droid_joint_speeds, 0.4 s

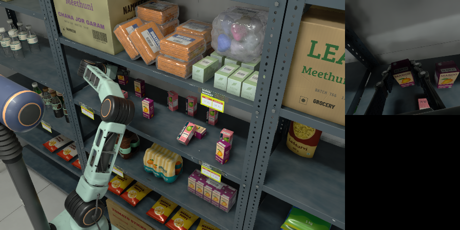R joints 12 33 78 90 88 -58 81, 625 358 1248, 86 17 -48, 18 -98 -3, 41. Torso joints 319. Base. Camera -366 -681 2021, 65 48 -59, 59 -81 -1

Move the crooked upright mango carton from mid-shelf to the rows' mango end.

[-0.69, 0.35, -0.36, -0.62, 0.01, -0.52, -0.09, 0.71, 0.000, 0.000, 0.000, 0.000]
